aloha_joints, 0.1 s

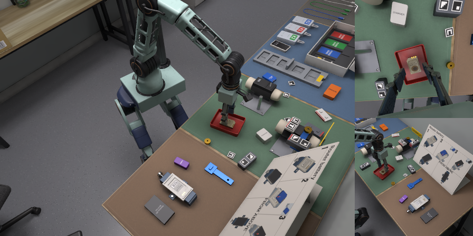R joints -14 15 10 110 -3 55 -2, 429 167 62, 1 1 -100, 46 -89 0, 57. Torso joints 240. Base. Camera 955 -334 954, -56 28 -78, 54 84 -9
[-0.243, 0.255, 0.174, 1.923, -0.051, 0.959, -0.034, 0.42, 0.240, 0.000, 0.000, 0.000]

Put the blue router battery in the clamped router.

[-0.251, 0.200, 0.181, 1.846, -0.039, 1.090, -0.012, 0.42, 0.240, 0.000, 0.000, 0.000]
